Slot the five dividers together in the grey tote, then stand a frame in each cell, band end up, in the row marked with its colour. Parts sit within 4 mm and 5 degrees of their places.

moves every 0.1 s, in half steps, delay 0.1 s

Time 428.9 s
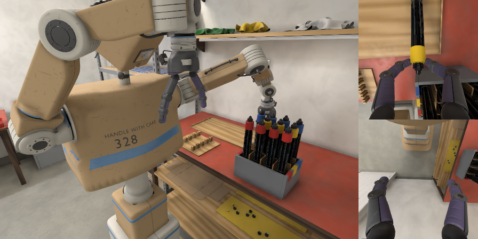C522 R503542372500600500573500568126t500426646i500574647e445494359 L613616495515598513566499425025t500521645i500479646e569520449

L482380488518500481500
L479384487519502479500
L474386485521504478500e427458431
L471392484521506478500
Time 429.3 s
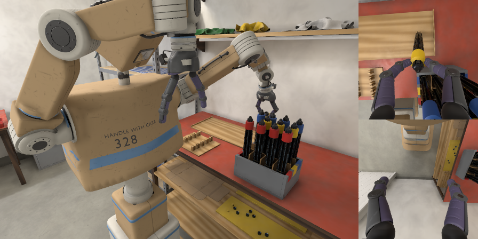C522 R503542372500600500573500568126t500426646i500574647e446495359 L610593492528593524566500425025t500521645i500479646e556509435

L463402485519510479500
L456418488516516480500
L448434489510522487500
L440448493505524496500
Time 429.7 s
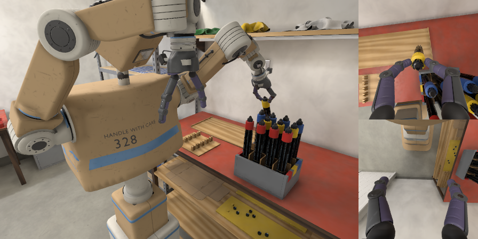C522 R503542372500600500573500568126t500426646i500574647e446495359 L604573490544584533560500420025t500521645i500479646e540502423

L439462493496524506500
L438468496492522517500
L439472495487520525500
L442472492485518530500e475466543
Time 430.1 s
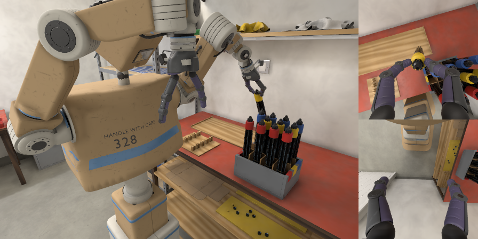C522 R503542372500600500573500568126t500426646i500574647e446495359 L592565488547585525546500411025t500521645i500479646e530495425

L449472487485520532500e479470543
L455474480488522533500e485478537
L462472471490524533500
L468468461491526530500
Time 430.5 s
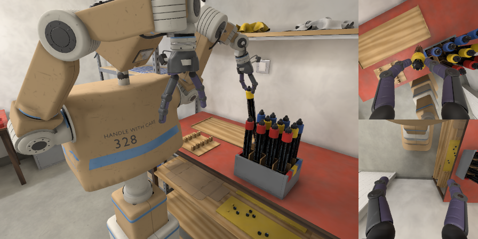C522 R503542372500600500573500568126t500426646i500574647e446495359 L582560485531595511533500406025t500521645i500479646e524489433

L478464453495528524500t500473488i500539478
L486464447495530519500
L493468448497528514500
L497474458498524512500
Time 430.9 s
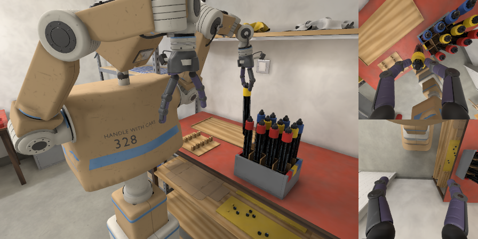C522 R503542372500600500573500568126t500426646i500574647e446495359 L577554476515599503514501401025t500521645i500479646e521486436

L500480470499516507500
L499488481499510503500
hold
L497494497
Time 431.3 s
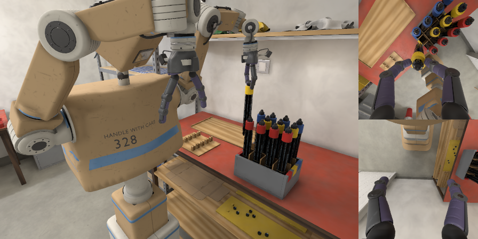C522 R503542372500600500573500568126t500426646i500574647e446495359 L577551469510600501501501400025t500521645i500479646e520485438

L497496499498500501500
hold
L496496502
hold
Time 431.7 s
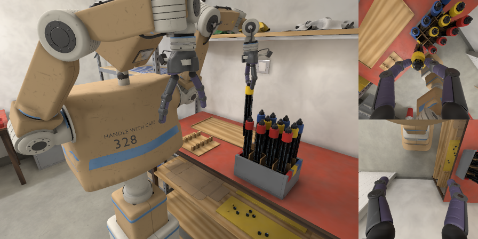C522 R503542372500600500573500568126t500426646i500574647e446495359 L577551468509600500501500400025t500521645i500479646e520485439

hold
hold
hold
hold
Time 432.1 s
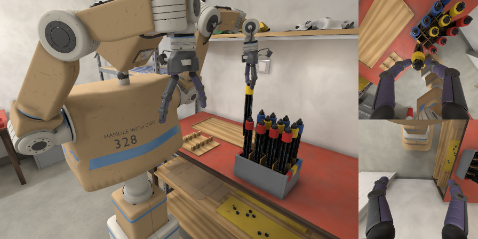C522 R503542372500600500573500568126t500426646i500574647e446495359 L577551469509600500501500400025t500521645i500479646e520485439

hold
L505498491501500502500
L516502482502500504500
L526510474502500504500
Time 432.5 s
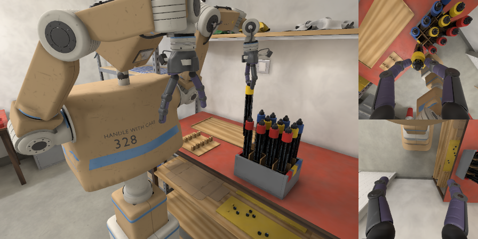C522 R503542372500600500573500568126t500426646i500574647e446495359 L578551468509600500501500400025t500521645i500479646e520485439

L531522470502500504500
L525538472
L516556480
L507574491e534526466
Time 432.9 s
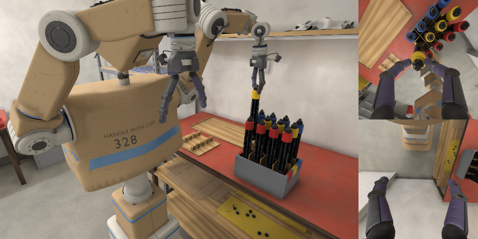C522 R503542372500600500573500568126t500426646i500574647e446495359 L584556462506600502501502400025t500521645i500479646e526487438

L501584497
L496586502
L494582502
L496564502
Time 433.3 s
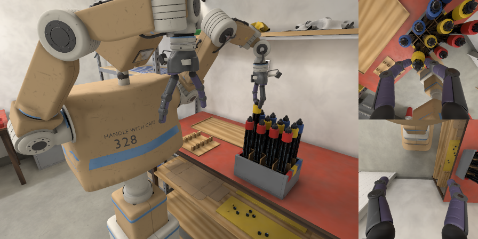C522 R503542372500600500573500568126t500426646i500574647e446495359 L585573461506600501501501400025t500521645i500479646e533493430

L496550500
L496532500
L496520500
L496510500
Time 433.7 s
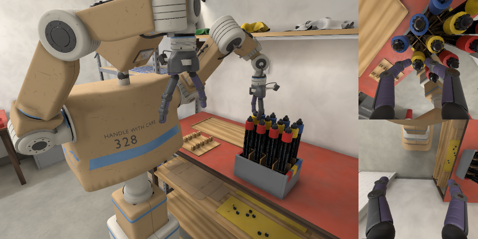C522 R503542372500600500573500568126t500426646i500574647e446495359 L585585461506600501501501400025t500521645i500479646e538498426

L496504500
L497500499
L498500501
hold
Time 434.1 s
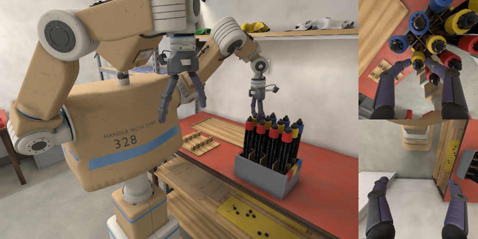C522 R503542372500600500573500568126t500426646i500574647e446495359 L585587461506600501501501400025t500521645i500479646e539499426

hold
L496502500t500480492i500531485
L496504500t500493498i500512497
L496502500t500501500i500499500
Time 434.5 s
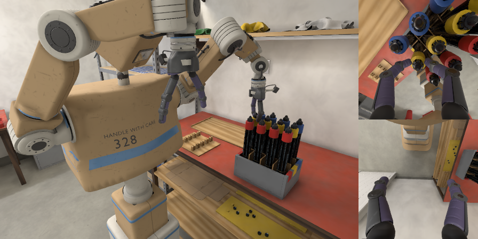C522 R503542372500600500573500568126t500426646i500574647e446495359 L585587461506600501501501400025t500521645i500479646e539499426

Lt500503500i500497500
L498500501t500505500i500495500
L498494501t500506500i500495500
hold
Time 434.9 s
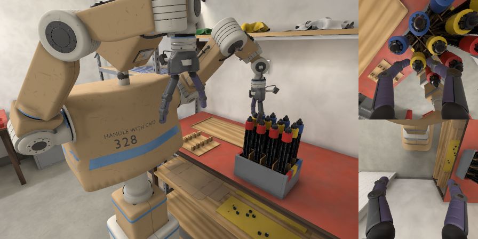C522 R503542372500600500573500568126t500426646i500574647e446495359 L585587461506600501501501400034t500525646i500475646e540500426

Lt500502500i500498500
hold
hold
hold
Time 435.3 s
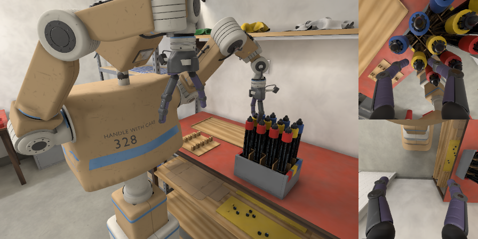C522 R503542372500600500573500568126t500426646i500574647e446495359 L585587461506600501501501400040t500529646i500472646e539499426

hold
hold
hold
hold
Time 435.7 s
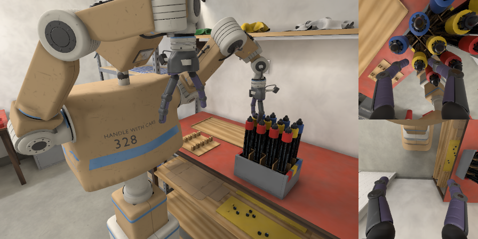C522 R503542372500600500573500568126t500426646i500574647e446495359 L585587461506600501501501400040t500529646i500472646e539499426

hold
hold
hold
hold
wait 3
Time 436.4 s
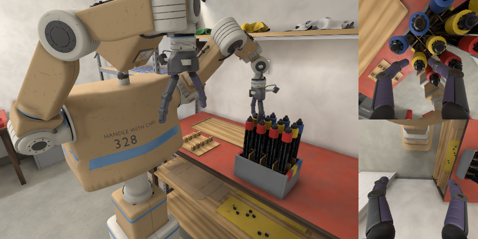C522 R503542372500600500573500568126t500426646i500574647e446495359 L585587461506600501501501400040t500529646i500472646e539499426

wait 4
L496478500
L494456500e479478513
L494440500
L494434500
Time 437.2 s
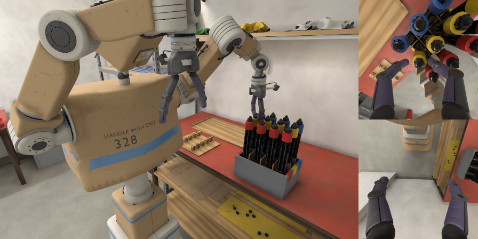C522 R503542372500600500573500568126t500426646i500574647e446495359 L585583461506600501501501400040t500529646i500472646e537497427

L494430500
L492430501
L487422505499502498500
L483414507498504494500
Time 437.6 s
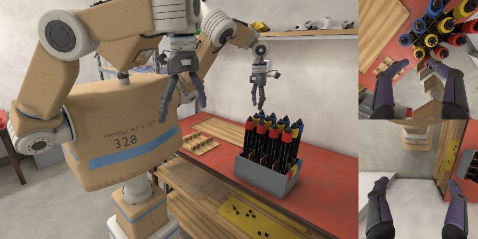C522 R503542372500600500573500568126t500426646i500574647e446495359 L584570461506600501501501400040t500529646i500472646e531492430

L481420510499506492500
L483438511500506494500
L488464507
L494484502
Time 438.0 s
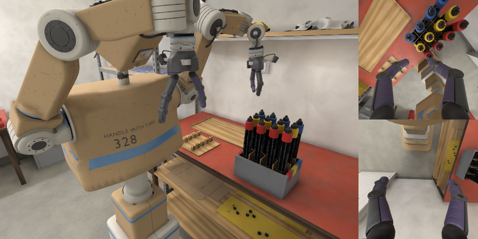C522 R503542372500600500573500568126t500426646i500574647e446495359 L582555463511599500497501400040t500529646i500472646e523487435

hold
hold
L493490499500502500500t500507500i500494500
L490484498500506500500t500518500i500482500
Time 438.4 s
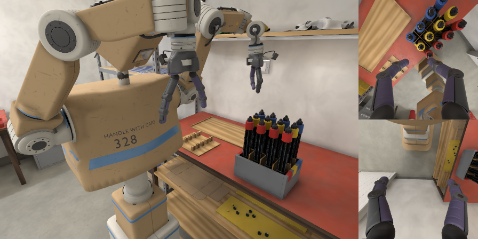C522 R503542372500600500573500568126t500426646i500574647e446495359 L581553463511599500497501400040t500529646i500472646e522486436

L486488493500514504500t500529500i500471500
L482498488499518507500t500536500i500464500
L480506484499518509500t500529500i500470500e499500503
L483508485501514508500t500518499i500481499
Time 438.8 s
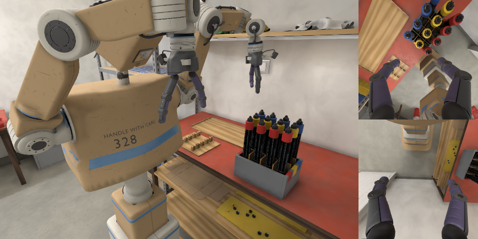C522 R503542372500600500573500568126t500426646i500574647e446495359 L579552462508600499489500401096t500558647i500445648e521486437

Lt500506499
L494500496t500501500
L496498500
hold
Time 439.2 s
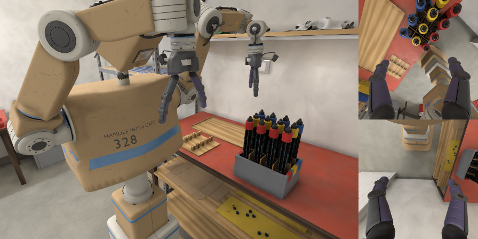C522 R503542372500600500573500568126t500426646i500574647e446495359 L577553460504600500482500402126t500575646i500426647e521486437

hold
hold
hold
hold
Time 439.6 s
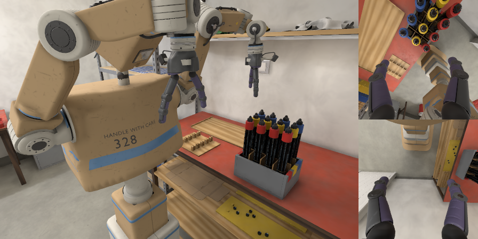C522 R503542372500600500573500568126t500426646i500574647e446495359 L577553460504600500483500402126t500575646i500426647e521486437

hold
hold
hold
hold
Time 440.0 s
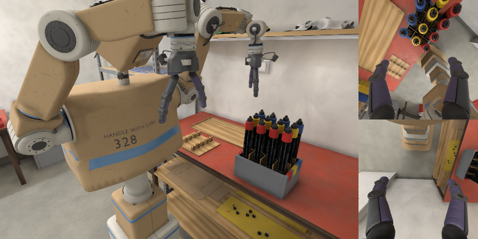C522 R503542372500600500573500568126t500426646i500574647e446495359 L577553460504600500483500402126t500575646i500426647e521486437

done
